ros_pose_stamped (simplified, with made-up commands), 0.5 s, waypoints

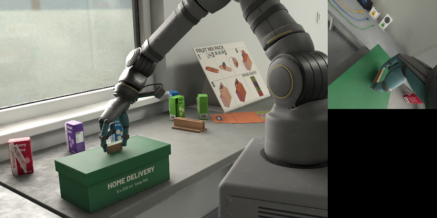R 481 28 115, 2 0 -100, 37 93 1, 28, tips 13 10 104, 13 65 105, 5 38 52. Base. Camera -9 795 408, 41 -89 -23, -91 -41 -4
pose: {position: {x: 0.4813, y: 0.0276, z: 0.1152}, orientation: {x: 0.187, y: 0.982, z: 0.004, w: 0.011}}
gripper: {position: 0.0284}
thumb: {thumb_x: 0.0130, thumb_y: 0.0104, thumb_z: 0.1044}
index: {index_x: 0.0128, index_y: 0.0650, index_z: 0.1053}
middle: {middle_x: 0.0053, middle_y: 0.0378, middle_z: 0.0523}
base: {forward: 0.0000, left: 0.0000, turn_left: 0.000}

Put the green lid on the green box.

pose: {position: {x: 0.4820, y: 0.0275, z: 0.1222}, orientation: {x: 0.186, y: 0.982, z: 0.005, w: 0.011}}
gripper: {position: 0.0456}
thumb: {thumb_x: 0.0130, thumb_y: -0.0033, thumb_z: 0.1044}
index: {index_x: 0.0128, index_y: 0.0808, index_z: 0.1053}
middle: {middle_x: 0.0053, middle_y: 0.0358, middle_z: 0.0583}
base: {forward: 0.0000, left: -0.0001, turn_left: 0.000}
